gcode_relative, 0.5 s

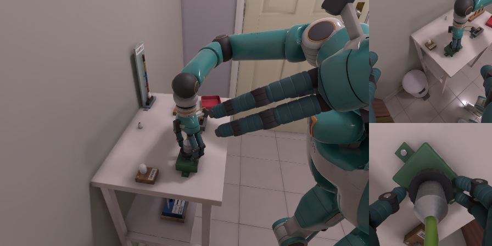R 440 -228 60, -1 0 -100, -47 88 0, 62, tips 0 -40 145, 12 39 147, -12 39 146. L 383 106 424, 43 -67 -61, -87 -48 -10, 126, tips 0 75 145, 12 -74 147, -12 -74 147. Base. Camera 518 350 584, -10 -81 -58, -99 15 -4

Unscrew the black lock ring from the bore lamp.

T1 G91 G1 X0.2 Y0.0 Z0.4 A0.0 B-0.1 C-39.3 S52.0
T1 M100 (thumb) 0.0 5.2 0.0
T1 M100 (index) 0.0 -5.8 0.0
T1 M100 (middle) 0.0 -5.4 0.0
